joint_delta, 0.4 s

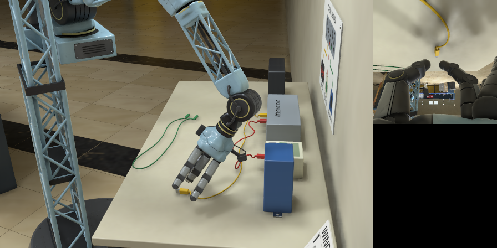R joints 70 69 6 77 -26 68 77, 244 -624 852, -47 31 -82, -59 -81 3, 18, tips 0 -22 176, 30 125 156, 0 20 178, -30 124 157. Torso joints 652. Base. Camera -224 -1783 1579, 33 85 -41, 92 -39 -5

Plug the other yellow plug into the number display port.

R501510495498496489495501t500499501i500500500m500500500r500500500 B500500500
